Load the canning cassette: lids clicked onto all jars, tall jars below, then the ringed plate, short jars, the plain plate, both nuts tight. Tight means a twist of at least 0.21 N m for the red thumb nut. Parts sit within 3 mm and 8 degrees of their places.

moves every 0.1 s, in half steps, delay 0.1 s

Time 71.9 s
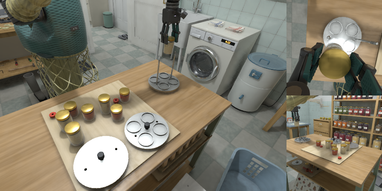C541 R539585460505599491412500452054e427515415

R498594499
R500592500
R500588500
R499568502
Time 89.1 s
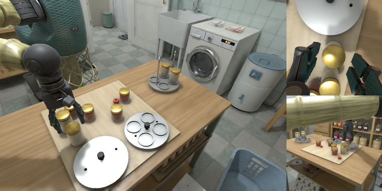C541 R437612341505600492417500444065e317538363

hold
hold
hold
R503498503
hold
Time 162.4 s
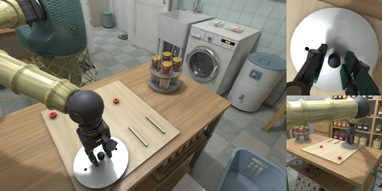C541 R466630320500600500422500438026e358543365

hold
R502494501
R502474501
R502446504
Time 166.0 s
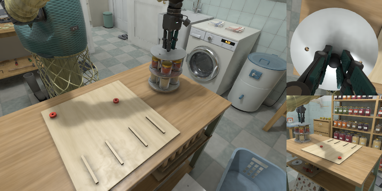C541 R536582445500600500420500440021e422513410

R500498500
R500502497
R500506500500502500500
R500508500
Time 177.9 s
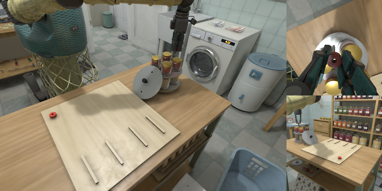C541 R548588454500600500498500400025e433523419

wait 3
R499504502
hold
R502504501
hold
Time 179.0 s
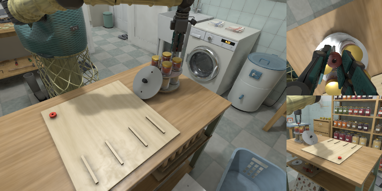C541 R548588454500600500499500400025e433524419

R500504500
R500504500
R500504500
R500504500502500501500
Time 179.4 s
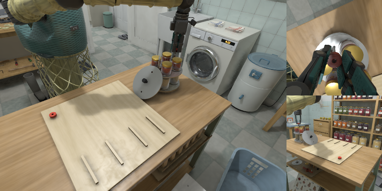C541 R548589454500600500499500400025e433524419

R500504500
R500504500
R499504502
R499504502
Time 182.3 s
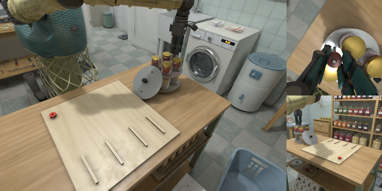C541 R548592454500600501434501425025e434523420

R500504500499606502500
R500504500499606502500e500474516
R500504500499608502500
R500504500500608503500
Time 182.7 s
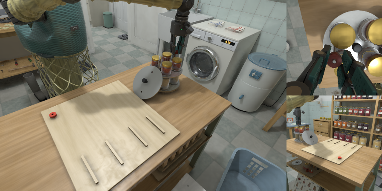C541 R548592454500600501400500496025e433517422

R500504500500606503500
R500504500500606503500
R500504500499606502500e502472520
R500504500499606502500
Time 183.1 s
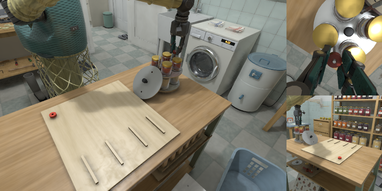C541 R548592454500600501427499569025e433512425

R500504500500606503500
R500504500500606503500
R500504500500606503500e502472528
R500504500499606502500
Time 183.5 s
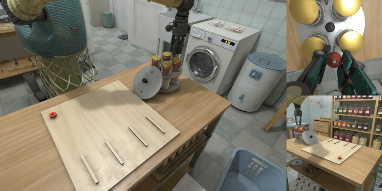C541 R548592454500600502499498600025e433507430

R500504500499606502500
R500504500500606503500
R498504499500608503500
R500504500497608503500e505474538
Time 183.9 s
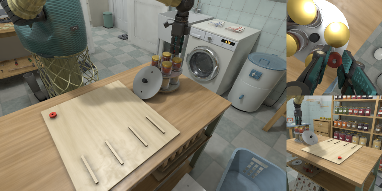C541 R548592454500600502571499570025e434501436

R500504500497606503500
R500504500499606502500e506474542
R498506499500606503500
R498506499499606504500
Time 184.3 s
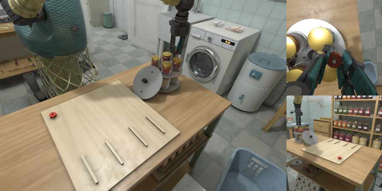C541 R548592454501600502600499497025e434496444

R498506499499604504500
R498504499497588503500e505494519
R500504500497566503500e501508493
R498504499499538502500
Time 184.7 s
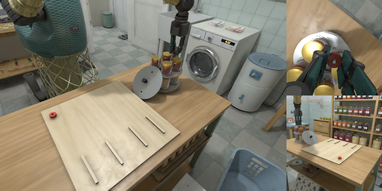C541 R548592455500600501577500437025e435494447

R498504499500514500500
hold
hold
R500500500500500500500
hold
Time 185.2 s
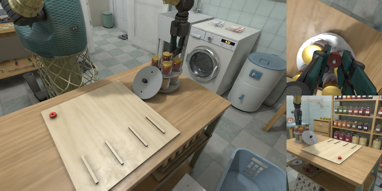C541 R548592455500600501573500431025e435494447

hold
hold
R500500500500500500500
hold
hold
hold
R500500500500500500511
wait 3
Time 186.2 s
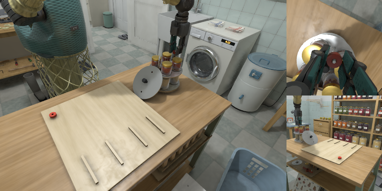C541 R548592454500600501573500431036e435494447

R499500502500492500500
R499502502500454500500e495534446
R500504500500416500500e495554422
R501504493501400498500
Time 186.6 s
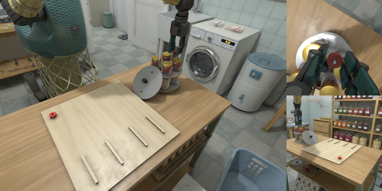C541 R548592455500600501587500450036e434500438

R501500498501398498500
R500498506500398500500
R500500503500398500500
R500502497501398498500
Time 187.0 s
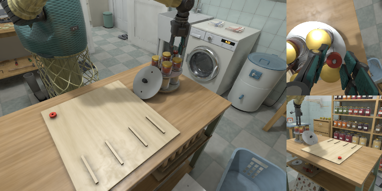C541 R549592455500600501597500525036e434507431

R498500499501398498500
R499500502500398497500
R500500503498398499500
R500500500500398500500e500520487
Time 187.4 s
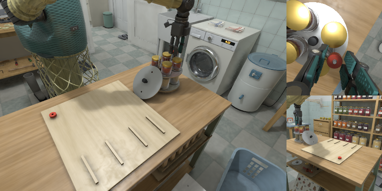C541 R548592454500600501552499585036e433512426

R500500500500398500500
R500498500501398498500
R499500502501398498500
R500500500500398500500
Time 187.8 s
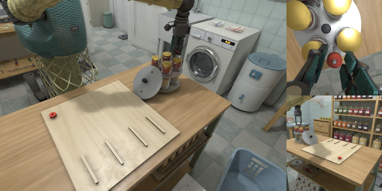C541 R548592454500600501478499598036e433517423

R500500500500398500500
R500500503501398498500
R499500502500398497500
R500500500498398499500
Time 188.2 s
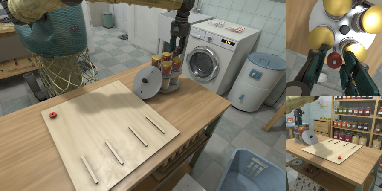C541 R548592454500600501416499554036e433522420

R500500500500398500500
R502500501500398500500e501514496
R500500500501398498500
R499500502501398498500
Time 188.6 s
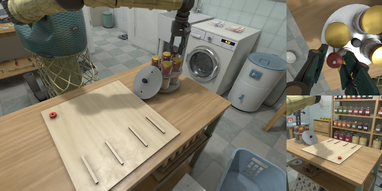C541 R549593454500600501402500480036e434526418

R500500500498400499500
R500500500498416499500e502498501
R500500503500438500500
R499498502500466500500
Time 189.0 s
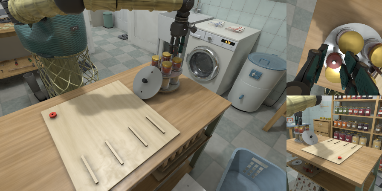C541 R548593454500600501436501423036e434527418

hold
hold
R502500501500500500484
hold
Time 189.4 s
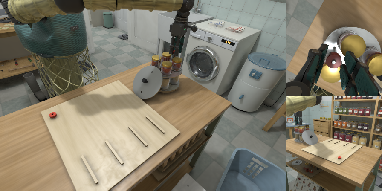C541 R548593454500600501444501417036e434528418

hold
hold
hold
hold
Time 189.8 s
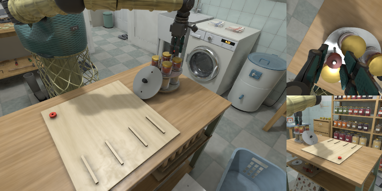C541 R548593454500600501444500417026e434528418

hold
hold
R500498500500508500494
R500498500500544500500
R500498500500582500500
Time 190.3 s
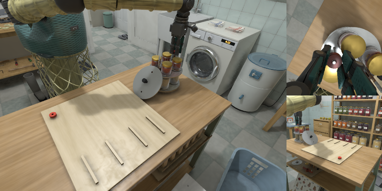C541 R548593454500600501438500421025e434527418

R500500500500600500500
R500500500499602502500
R500500500500602503500
R500500500502602501500e497474510
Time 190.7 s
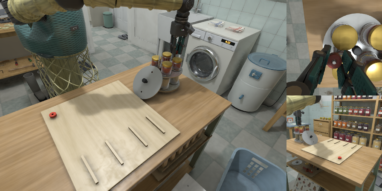C541 R548593454500600501401500483025e434523419

R500500500499602502500
R500500500499602502500
R502500501499602502500
R500500500500602503500
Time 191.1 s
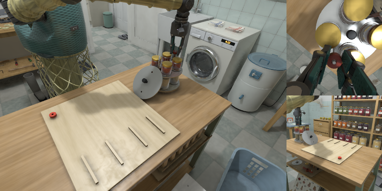C541 R548593454500600501418500557025e433518422

R500500500500604503500
R500500500499604502500
R500500500500602500500
R500500500500602500500
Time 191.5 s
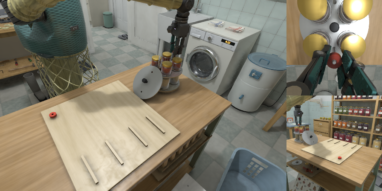C541 R548593454500600501481499598025e433513425

R500500500500602503500
R500500500500602503500e502472525
R500502500499602502500
R500502500499602502500
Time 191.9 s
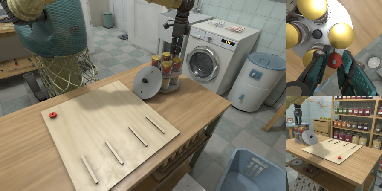C541 R548593454500600501555499584025e434508429

R500502500499602502500
R500502500499602502500
R500502500499604502500
R498502499500604503500e506474534
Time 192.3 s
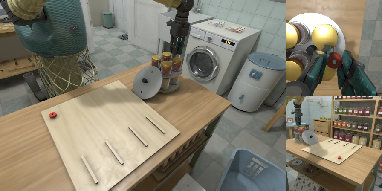C541 R548593454501600501598499522025e434502434

R498502499500602503500
R498502499499598504500
R500502500499582504500e505498512
R500502500499562502500
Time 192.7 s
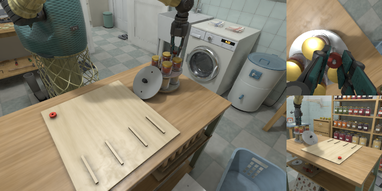C541 R548593454500600501586500450025e434498440

R498502499499534502500
hold
hold
R498502499502500501511
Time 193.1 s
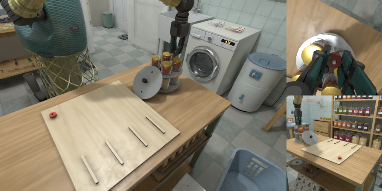C541 R548593455500600501573500432025e434498441

hold
hold
hold
R502498501500492500500
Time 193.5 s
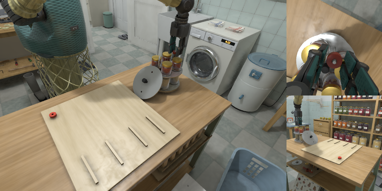C541 R548593454500600501573501432036e434498440

R502498501498456499500
R500500500498418499500
R498500499501402498500
R500498500501398498500
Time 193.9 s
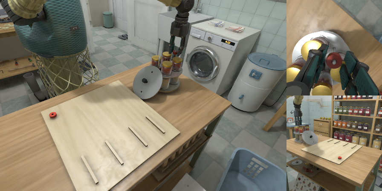C541 R548593454500600501594500467036e434502436

R500500500500398500500
R500500503500398500500
R500500503501398498500
R500500500501398498500
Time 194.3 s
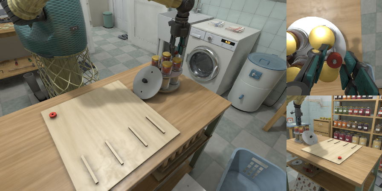C541 R548593454499600501591500542036e434508429

R500500500500398497500
R500500500498398499500
R499500502500398500500e499520486
R499500502501398498500
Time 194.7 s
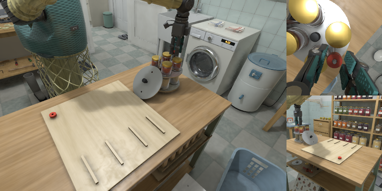C541 R548593454500600501535500594036e434513425

R500498500501398498500
R500500500500398500500
R500500500500398500500
R502500501501398498500
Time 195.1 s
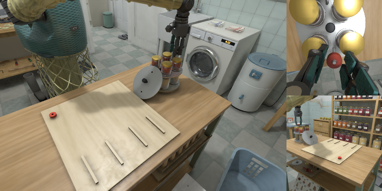C541 R548593454500600501460499592036e434519422

R500500500500396497500
R500500500498398499500
R500500503500398500500
R500500503500398500500
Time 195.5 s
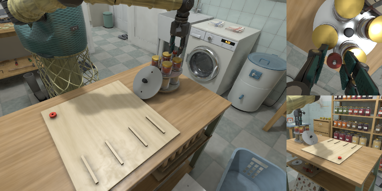C541 R548593454500600501407500537036e434524420

R500500500500398500500e498510496
R498500499501398498500
R499498502501398498500
R500500500498400499500
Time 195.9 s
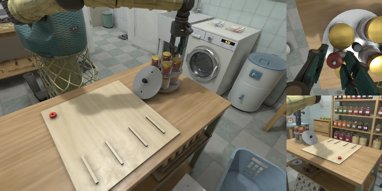C541 R548593454500600501408500462036e434527418

R500500500498416499500
R499500502500438500500
R500500500500466500500
hold
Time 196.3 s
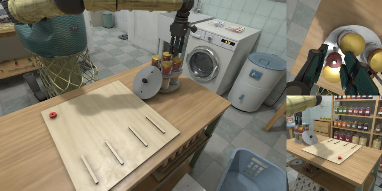C541 R548593454500600501442501418036e434529417

hold
R500498503500502500484
hold
R500500500500500500500
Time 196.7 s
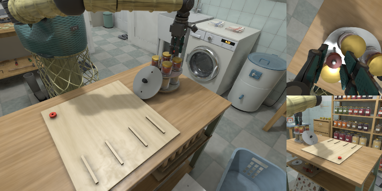C541 R548593454500600501443501418026e434529417

hold
R500500500500506500500
R500500500500542500494
R500500500500582500500
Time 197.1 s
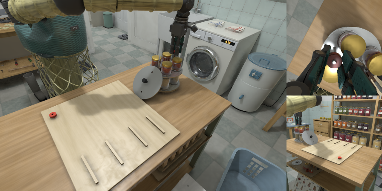C541 R548593454500600501439501421026e434528417

R500500500500600500500
R500500500499602502500
R500500500500602503500
R500500500502602501500
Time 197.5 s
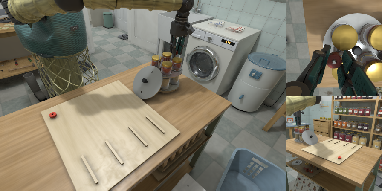C541 R548593454500600501401500483026e434525419

R500500500499602502500
R500502500499604502500
R500502500500604503500
R500502500500602503500
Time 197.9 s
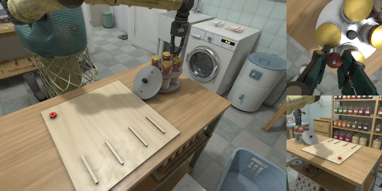C541 R548593454500600501418500557026e434521420

R500502500502602501500e503474515
R500502500500602500500
R500502500499602502500
R500502500500602503500
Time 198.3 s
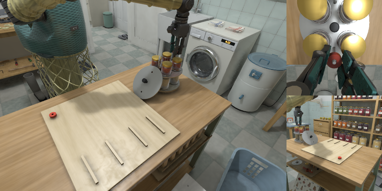C541 R548593454500600501481499598025e433515423

R500502500500602503500
R500502500499602502500
R500502500499602502500
R500502500499602502500
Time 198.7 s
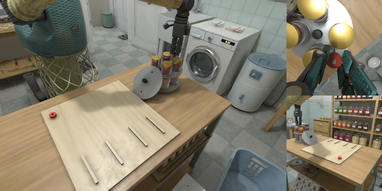C541 R548593454500600501555499584025e433511427

R500502500499604502500
R500502500500604503500
R500502500500602503500e504474529
R500502500499602502500
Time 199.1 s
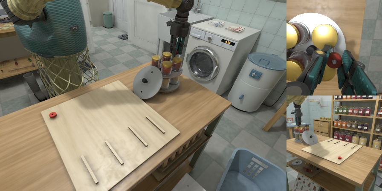C541 R548593454500600502598499521025e434505432

R500502500497602503500
R500502500499598504500
R500502500500582503500
R498502499499562502500
